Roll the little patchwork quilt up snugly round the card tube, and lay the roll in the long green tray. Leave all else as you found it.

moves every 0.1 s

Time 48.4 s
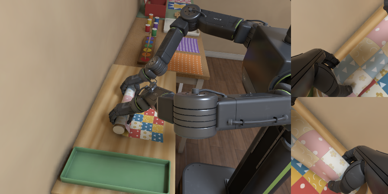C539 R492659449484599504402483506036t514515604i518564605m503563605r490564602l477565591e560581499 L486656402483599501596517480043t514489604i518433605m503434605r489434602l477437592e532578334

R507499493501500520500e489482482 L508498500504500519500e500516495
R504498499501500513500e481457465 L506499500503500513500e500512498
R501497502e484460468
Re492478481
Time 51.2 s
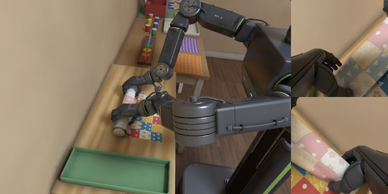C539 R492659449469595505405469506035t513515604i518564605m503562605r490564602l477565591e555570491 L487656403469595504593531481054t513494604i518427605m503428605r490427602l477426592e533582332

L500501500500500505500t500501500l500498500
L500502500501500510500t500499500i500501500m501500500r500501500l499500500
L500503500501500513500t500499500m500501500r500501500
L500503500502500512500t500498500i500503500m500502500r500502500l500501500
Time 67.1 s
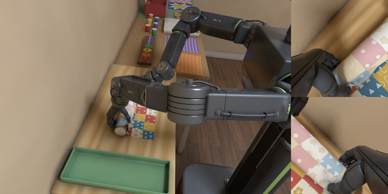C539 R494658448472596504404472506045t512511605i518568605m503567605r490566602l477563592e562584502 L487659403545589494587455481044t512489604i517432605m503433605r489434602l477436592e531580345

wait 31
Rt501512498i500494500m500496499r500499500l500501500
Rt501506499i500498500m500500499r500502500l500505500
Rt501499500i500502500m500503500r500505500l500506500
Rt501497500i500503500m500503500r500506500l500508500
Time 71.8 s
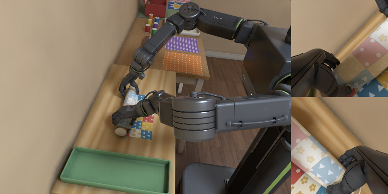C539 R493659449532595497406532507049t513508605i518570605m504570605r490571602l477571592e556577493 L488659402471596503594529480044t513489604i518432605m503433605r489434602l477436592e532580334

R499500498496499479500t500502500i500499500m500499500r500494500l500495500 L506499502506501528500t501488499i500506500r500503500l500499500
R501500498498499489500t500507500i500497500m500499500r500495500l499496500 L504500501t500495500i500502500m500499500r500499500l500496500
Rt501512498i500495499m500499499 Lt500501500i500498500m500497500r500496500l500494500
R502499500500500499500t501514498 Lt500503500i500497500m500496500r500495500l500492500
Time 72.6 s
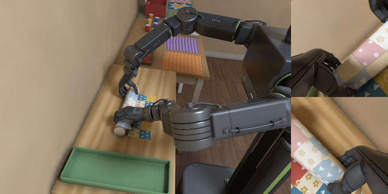C539 R493659448545589494411546505045t513511604i517568605m503568605r489566602l477564592e553581488 L488659402454588507586547481052t513493605i518428605m503429605r489428602l477427592e533587333

R501499500500500505500 L500499499499500494500t500502500i500498500m500498500r500498500
R503498500502500513500t500514498 L499499499497500485500
R504498500503500523500 L497499499495499473500i500499500l500499500
R507498500504500531500 L496499499494499462500e498466509
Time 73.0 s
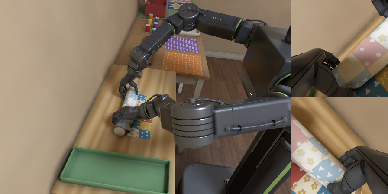C539 R493659449533594497406533506045t513511604i517568605m503567605r489566602l477564592e555578492 L488659402468595503593532480055t513494605i518427605m503427605r489427602l477426592e532584332

R508498499504500536500r500496500 L494498500494499454500
R509499498504500538500r500498500 L493497501494499452500t500499500m500501500
R508499497503499536500i500492499m500496499l500499500 L492496504496499455500t500494500i500506500m500506500r500506500l500506500
R506500497503499531500 L494497505497500462500t500488500i500512500m500512500r500512500l500512500
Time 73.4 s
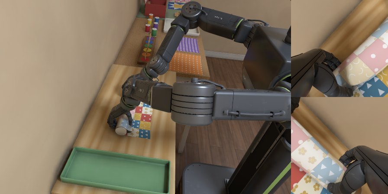C539 R494658449486599503401486506044t513511604i517568605m503567605r489565602l477564592e560578499 L486659402528596495594472482049t513492605i518430605m503430605r489430602l477429592e531575340

R503500497502500522500t500512499i500494500m500497500r500499500l500501500 L498499504499501473500t500496500i500505500m500505500r500506500l500505500
R502500498501500512500t500505500i501498500m501500500r500502500l500505500 L501499502500501485500t500494500i500502500r500505500l499503500
Rt500499500i501502500m500503500r500505500l501507500 Lt501488498i500503499m500501499l500501500
Rt500496500i500503500m500503500r500505500l500508500 L502499499t501485498i500505499m500502499
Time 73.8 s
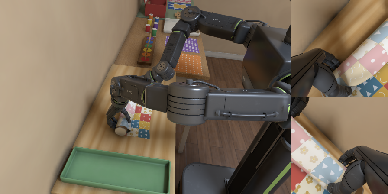C539 R494658448472596504404471506046t513511604i518570605m504569605r489569602l477569592e561583501 L487659403545589494587455481044t513490605i518432605m503433605r489434603l477435592e531580345

Rm500503500 L502500499i500506499m500503499r501504499l500502500
hold
Rt500499500
Li500507500r500502500
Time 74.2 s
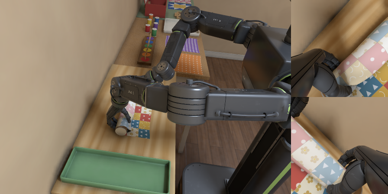C539 R494658448472596504404471506051t513507604i517571605m504571605r489571603l477573592e561583501 L487659403545589494587455481044t513489604i518432605m503433605r489434602l477436592e531580345

R500499500500500495500t500498500i500502500m500502500r500503500l500502499 L502499499500500506500
R500499500499500488500 L503498499502500516500
R499499501497500478500 L505498498503500528500e503484481
R497499501496501469500 L508498498505500538500e504490476
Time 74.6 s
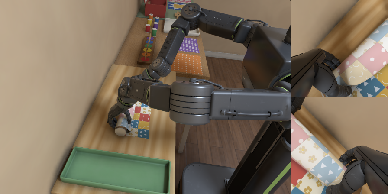C539 R494659449489599502401489506055t513506604i517573605m504573605r489574603l477575591e560580500 L486659402524597495595475481044t513489604i518432606m503433605r489434603l477436592e531576341

R495498500496501464500e488484480 L510498498506501545500e504503474
R493497499495501462500t500501500i500499500m500499500l500499501e486498477 L510499500508501548500e502521480
R494498498494500464500t500507500i500493500m500494500r500494500l500492501 L509499502508501545500
R495500498494499469500t500512500i500488500m500488500r500489500l500487500 L508499504508501539500
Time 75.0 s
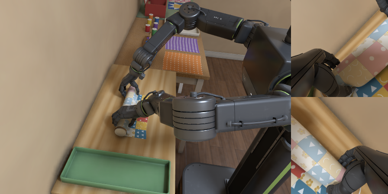C539 R493659449532595497406532507048t513509604i517569605m504570605r489571603l477570593e556577493 L488659402471596502594529480044t513489604i518432606m503433605r489434603l477436592e532580334

R498500498496499479500t500503500i500499500m500499500r500493500l500495500 L507499503506501528500t500488499i499506499r500502499l500499500
R501500498497499489500t500508500i500497500m500500499r500495500l500498499 Lt500495500i500502500m501500500r500499499l500495500
Rt501513498i500495499m500499499 Lt500501500i500498500m500497500r500496500l500494500
R502499500500500499500t501514498i500493499 Lt500503500i500497500m500496500r500495500l500492500
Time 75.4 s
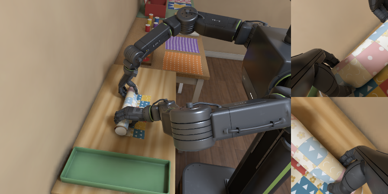C539 R493659448545589494411546505045t513511604i517568605m504568605r489566603l477565592e553580488 L488659402454589507587546481046t512490605i518431606m503431605r489431602l477431592e533587333

Rr501497499 Lt500504500i500497500m500496500
R501499500m500497500r501496499l500499500 Lm500498500
Lt500501500
Lt500501500r500499500l500499500
R502499500501500505500 L500499499499500494500t500502500i500498500m500498500r500498500l500498500
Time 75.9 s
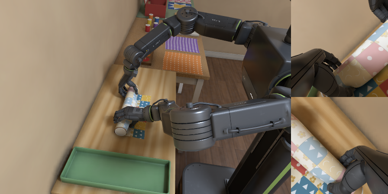C539 R493659448545589494411545505045t513511604i517568605m504567605r489566602l477564591e553580488 L488659402454589506587546481052t512493605i518429606m503428605r489428602l477426592e533587333

R503498500502500513500 L499499499497500485500e499485501
R505498500503500523500t500514499 L497498499496500473500
R506497500504500531500 L496498500494499462500
R508498499504500536500t500514498 L494498500494499455500e498474512
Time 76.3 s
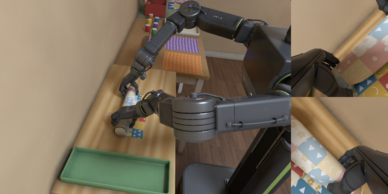C539 R493659449518598499402518507045t513511605i517568605m504567605r489566602l477564591e556575493 L488660401487599500597513480055t512495605i518427606m503427605r489427602l477426592e532580333

R509499498504499538500i500492500 L493497502494499452500t500499500i500499500r500501500e496487522
R508499497503499536500 L493497503496500455500t500494500i500505500m500506500r500506500l500504500
R506500497503499531500 L494498505497500461500t500488500i500511500m500512500r500512500l500510500
R504500497502500522500 L498499504499501472500t500489500m500512500
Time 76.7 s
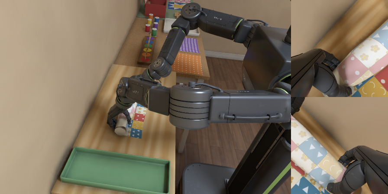C539 R494658448478598504403478506044t513511604i517568606m504567605r489565602l477564591e560579500 L486659402537593494591462482045t512491605i518432606m503433605r489434602l478434593e531579341

Lt500498500i500500499m500501500r500504500l499503498
Rr500498500 Lt501491499i500501499m500500499l499499499
L502499499t501486498i500503499m500501499
R501499500500500501500 Lt501485498i500505500r501502500
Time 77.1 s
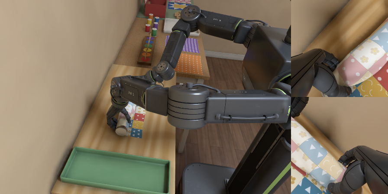C539 R494658448472596504404472506044t512511604i517568606m504567605r489566602l477564591e561582501 L487659403545589494587455481045t512490605i518432605m503433605r489435602l477435592e531581344

Li500506500m500503500l500501500
Rm500497499 Lm500504500
hold
Ll500501500
Li500507499r500504499
Rt501512499i500493499m500498500r500499500
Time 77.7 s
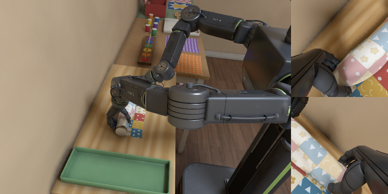C539 R494658448471596504404471506044t513511604i517568606m504567605r489566602l477564591e561582501 L487659403544589494587455481045t512490605i518432605m503433605r489435603l477436592e531581344

Rt500505500i500497500m500501500r500502500l500504501 Lt501485498
Rt500498500i500502499m500503500r500505500l500507500
Rt500496500i500503500m500503500r500505500l500506500 Lr500503500
Rt500495500m500503500l500504500
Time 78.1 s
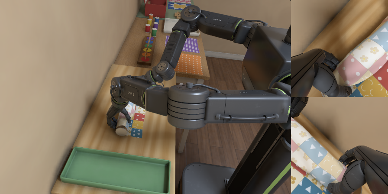C539 R494658448471596504404471506047t512510604i517570605m503570605r489570603l477570592e561582501 L487659403545589494587455481045t512490605i518432605m503433605r489435602l477436592e531581344

Rt500497500l500503500
Rm500501500
Rr500501500l500501500
R500500500499500495500t500498500i500502500m500502500r500502500l500502500 L502499499500500506500
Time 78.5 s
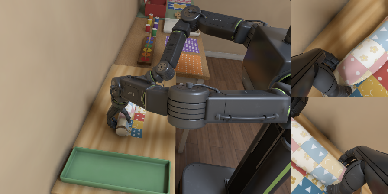C539 R494658448471596504404471506052t512507604i517572606m503571605r489571603l477573592e561582501 L487659403545589494587455481045t512490605i518432605m503433605r489435603l477436592e531581344

R500500500498500487500l500501500 L503498499501500516500
R499499500498500477500i500501500l500501500 L504498498503500528500
R497499500497501469500e490481484 L507498497505500538500
R495498499496501464500e489489482 L510499498507500544500
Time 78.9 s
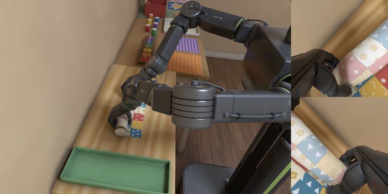C539 R494659449500600502400500507055t512506604i517573606m503573605r489573603l477575592e559577498 L487659401511599496597489481045t512490604i518432605m503433606r489435603l477436592e531576338

R494498499494500462500t500501500i500501500e486499478 L511499500508501548500
R494498498494500465500t500507500i500495500m500494500r500494500l500494500 L510499502508501545500
R495500497494499470500t500512500i500489500m500488500r500489500l500489500 L508500503508501539500
R498500497496499479500t500511500m500488500r500489500l500490500 L506500502506501528500t501487499i500505500m500503499r500502499l500499500e502532495
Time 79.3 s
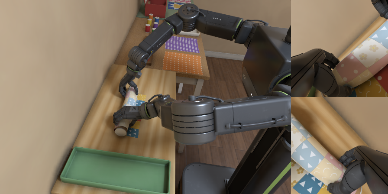C539 R493659448539592495408539506045t512510605i517568606m503567605r489566603l477566592e554578491 L488659402462592505590539481045t512490604i518432605m503433606r489435603l477436592e532583333

R500500498497499488500t500499500i500496500m500495500r500495500l500497500 Lt501494499i500502500m500500499r500498500l500496500e502523497
Rt501502500i500500499m500499500r500497499l500498500 Lt501500500i500498500m500496500r500495500l501494500
R502500500500500499500t501508499i500498499m500499499r500498499 Lt501503500i500497500r500494500l500492500
Rt501513499i500495499m500498499 Lm500496500
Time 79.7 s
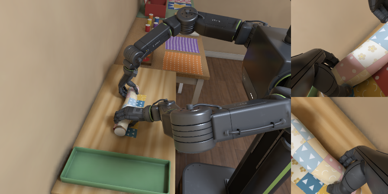C539 R493659448545589494411546505045t513509605i517567605m503565605r489563602l477563592e553580488 L488658402454588507586547481049t512491604i518430605m503430605r489430603l477429592e533588332

Rt501514498m500497499 Lm500498500
Rt501514499i500493500r500497500l500499500 Ll500499500
hold
R502499500501500505500m500496499 L500499500499500494500t500502500i500498500m500498500r500498500l500498500
R503499500502500513500t501515498i500493499l500499500 L499499500497500485500
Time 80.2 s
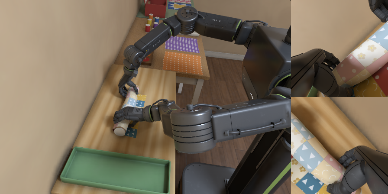C539 R493659448544590495410544505044t513509605i517566606m503565605r489563602l477563592e553580488 L488659402455589506587545481052t512493604i518429605m503428605r489428602l477426592e533588332

R505498500503501522500 L497499499495500472500e498475502
R506499500504500531500r501498499 L496499499494499461500
R508498499504500536500e515499525 L494498499494499454500
R509499497504499538500e516518527 L493497501494499452500t500499500i500501500m500501500
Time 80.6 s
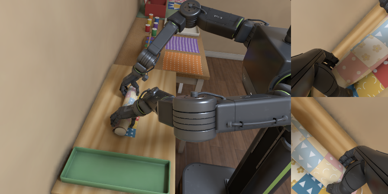C539 R493659449513599500401513507045t513509604i517566605m503565605r489564602l477562592e557575495 L488660401495600498598505480055t512494604i518427605m503427605r489427602l477425592e532578334

R508498496503499536500r500498500e513527522 L493496504496500456500t500493500i500507500m500506500r501506500l500505500
R506499497503500532500r500499500 L494497505497500462500t500488500i500512500m500512500r501512500l500511500
R504499497502500523500t500513499i500494500m500497500l499501500 L498499503499500473500t500498500i500501500m500501500r500506500l500506500
Rt499507500i500499500m500501500r500503500l499505500 L501499501500501485500t501493500i500503500m501500500r500505500l500504500
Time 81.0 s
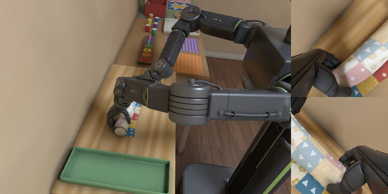C539 R494658448475597504403475506045t513509604i517567605m503566605r489564602l477562592e561583501 L486659402540591494590459482046t512491605i518433605m503433606r490435603l477434592e531579343

Rt499500500i500503500m500504500r500506500l500510500 Lt501487498i499505499m501501499
Rt500498500i500504500m500505500r500507500l501508500 Lt501486498i499507499
Rt500497500 L502500500
Rl500503500 Li500508500m500503500l500501500
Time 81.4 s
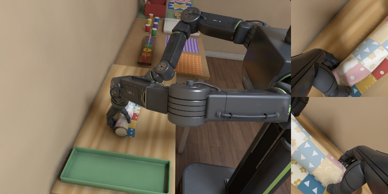C539 R494658447472596504404471506049t513509604i517570606m503570605r489570602l477571592e562585502 L487659402545589494587455481045t513489604i517431605m504432605r489435603l477435592e531580344

Rt500499500 Lt501486499
hold
R500500500499500495500t500498500i500502500m500502500r500502500l500502500 L502500499500499506500
R500500500498500488500 L503499499501499516500i500508499l500501500
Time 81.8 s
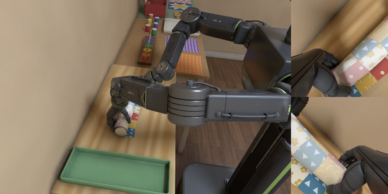C539 R494659448473596504404473506052t513507604i517572606m503571605r489572602l477574592e561584501 L487659402543590494588456481045t513489605i517432606m504433605r490434603l477436592e531580344

R499499500497500478500 L505497498503500528500m500503499
R498499501497500469500 L508497497505501539500t501486498
R495498500496500464500 L511498498507501545500e504504475
R493497499495500462500t500501500i500501500m500499500r500499500 L511498500508501547500e503527476
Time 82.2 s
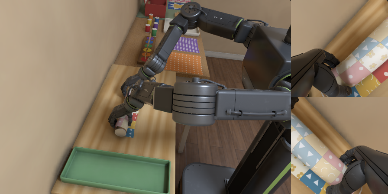C539 R494659448500600501400500506055t513506604i517573606m503573605r489573602l478574592e558577497 L487659401511599496597489481045t512490605i518432605m504433605r490434603l477436592e532574337

R493497498494501465500t500506500i500495500m500494500r500494500l499496500 L509498502508501545500
R495498497494500470500t500512500i500489500m500488500r500488500l499490500 L506499502508501539500
R498500498496500478500 L505499502506500528500t501488499i500507500m500502500r500501499l500499500
Rt500504500i500496500m500495500r500495500 Lt500494500i500503500m500499500r500498499l500495500
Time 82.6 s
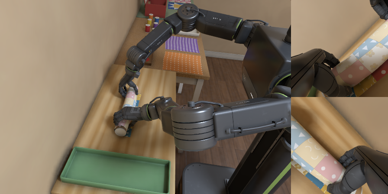C539 R493659448542591495409542506045t512509605i517567606m503566606r489564602l477564593e553578488 L488659401459591505589542481044t512489605i518432605m504433605r490434603l477436592e533586331

R502500499t500499500i500494500m501500500r500497500l500501499 L502499501501500507500t500501500i500498500m500497500r500495500l500494500
Rt500499499l500499499 L501500500t501504500i500497500m500497500r500495500l500493500
Ri500498499m500498499r500496500l500497500 Lm500497500r500496500
Rt501507500i500496499m500496499l500496500 Ll500497499
